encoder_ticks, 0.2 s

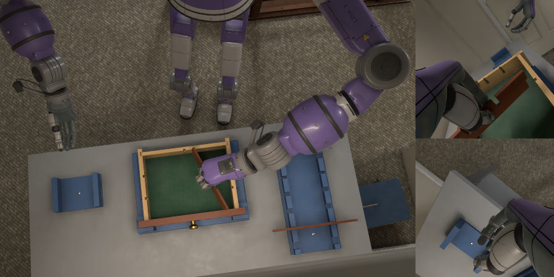R joints 34 75 -56 110 28 -31 -138, 468 -333 111, 94 27 -20, -17 -15 -97, 16, tips 15 31 125, 22 62 125, 4 62 125, -12 63 122. L joints 89 51 -102 98 107 -20 -42, 487 89 148, 17 -21 -96, -37 89 -26, 0, tips 16 -40 124, 20 -57 126, 4 -53 125, -13 -50 121. Torso joints 515. Base. Camera 622 112 1193, -22 -4 -98, -16 99 0
2433,2898,1415,3305,2365,1697,481,16,15,31,125,22,62,125,4,62,125,-12,63,122,3062,2623,889,3160,3267,1821,1574,0,16,-40,124,20,-57,126,4,-53,125,-13,-50,121,515,0,0,2048

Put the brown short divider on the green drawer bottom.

2432,2896,1414,3302,2365,1697,481,16,15,31,125,22,63,125,4,62,125,-12,63,122,2980,2539,1009,3046,3403,1684,1329,0,14,-58,116,20,-47,123,5,-47,121,-13,-49,121,516,0,0,2048
